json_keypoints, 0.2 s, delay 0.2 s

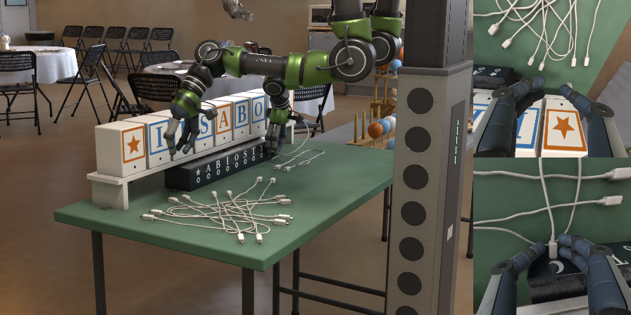R 447 -206 836, 6 14 -99, -8 99 14, 20, tips 0 -19 145, 12 18 146, -12 18 146. L 406 371 961, 25 0 -97, 0 100 0, 21, tips 0 20 145, 12 -18 146, -12 -18 146. Base. Camera -579 1659 1328, 52 -82 -24, -85 -53 -1
{"right": {"points": [440.1, -223.4, 954.9, 448.8, -225.9, 833.6, 445.4, -186.6, 839.1], "thumb": [0.0, -19.1, 145.3], "index": [11.5, 17.9, 146.3], "middle": [-11.5, 17.8, 146.3]}, "left": {"points": [375.9, 371.1, 1076.9, 406.2, 391.8, 960.9, 406.3, 351.0, 960.8], "thumb": [0.0, 19.8, 145.3], "index": [11.5, -18.1, 146.3], "middle": [-11.5, -18.1, 146.3]}, "base": [0.0, 0.0, 0.000]}

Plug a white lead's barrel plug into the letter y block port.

{"right": {"points": [437.4, -222.6, 963.4, 446.1, -226.1, 841.9, 442.4, -184.7, 847.7], "thumb": [0.0, -20.3, 145.4], "index": [11.5, 18.9, 146.3], "middle": [-11.5, 18.8, 146.3]}, "left": {"points": [376.0, 371.2, 1076.8, 406.3, 392.0, 960.7, 406.5, 350.9, 960.7], "thumb": [0.0, 19.9, 145.1], "index": [11.5, -18.4, 146.4], "middle": [-11.5, -18.4, 146.4]}}
